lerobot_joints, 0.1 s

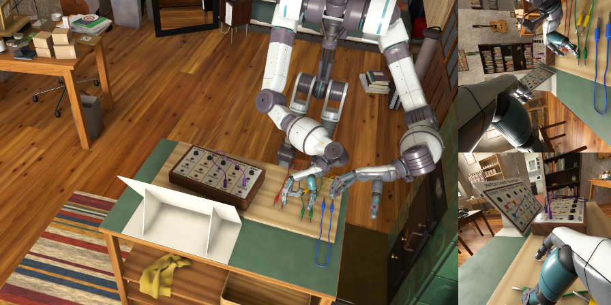R joints 46 -1 -58 75 -25 -99 146, 751 97 854, 67 10 -74, 14 -99 0, 49, tips 21 11 153, 22 105 155, 9 54 92. L joints 50 34 -17 78 88 -64 -121, 869 289 1061, 83 -20 -53, 23 97 0, 119, tips 21 14 152, 30 -130 154, 6 -130 154. Torso joints 552. Base. Camera 1870 211 2044, -71 -26 -66, -38 92 4
{"right_j1.pos": 46.3, "right_j2.pos": -1.3, "right_j3.pos": -58.2, "right_j4.pos": 75.3, "right_j5.pos": -25.2, "right_j6.pos": -98.7, "right_j7.pos": 145.8, "right_grip.pos": 41, "right_thumb_x.pos": 21.3, "right_thumb_y.pos": 10.6, "right_thumb_z.pos": 153.4, "right_index_x.pos": 21.7, "right_index_y.pos": 105.4, "right_index_z.pos": 154.7, "right_middle_x.pos": 8.7, "right_middle_y.pos": 54.1, "right_middle_z.pos": 92.4, "left_j1.pos": 50.0, "left_j2.pos": 34.4, "left_j3.pos": -17.0, "left_j4.pos": 77.7, "left_j5.pos": 88.2, "left_j6.pos": -64.3, "left_j7.pos": -120.7, "left_grip.pos": 100, "left_thumb_x.pos": 21.4, "left_thumb_y.pos": 13.6, "left_thumb_z.pos": 151.9, "left_index_x.pos": 29.9, "left_index_y.pos": -129.7, "left_index_z.pos": 153.6, "left_middle_x.pos": 5.8, "left_middle_y.pos": -130.2, "left_middle_z.pos": 154.5, "t1.pos": 551.9, "forward.pos": 0.0, "left.pos": 0.0, "turn_left.pos": 0.0}

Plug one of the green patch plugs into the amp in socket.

{"right_j1.pos": 47.8, "right_j2.pos": -1.6, "right_j3.pos": -60.9, "right_j4.pos": 72.8, "right_j5.pos": -24.9, "right_j6.pos": -99.6, "right_j7.pos": 146.4, "right_grip.pos": 41, "right_thumb_x.pos": 21.2, "right_thumb_y.pos": 11.0, "right_thumb_z.pos": 153.5, "right_index_x.pos": 21.7, "right_index_y.pos": 105.4, "right_index_z.pos": 154.7, "right_middle_x.pos": 8.7, "right_middle_y.pos": 54.5, "right_middle_z.pos": 92.2, "left_j1.pos": 49.9, "left_j2.pos": 34.3, "left_j3.pos": -17.1, "left_j4.pos": 77.6, "left_j5.pos": 88.2, "left_j6.pos": -64.3, "left_j7.pos": -120.9, "left_grip.pos": 100, "left_thumb_x.pos": 21.4, "left_thumb_y.pos": 13.5, "left_thumb_z.pos": 151.9, "left_index_x.pos": 29.9, "left_index_y.pos": -129.6, "left_index_z.pos": 153.6, "left_middle_x.pos": 5.8, "left_middle_y.pos": -130.1, "left_middle_z.pos": 154.5, "t1.pos": 552.7, "forward.pos": -0.1, "left.pos": -0.1, "turn_left.pos": 0.0}
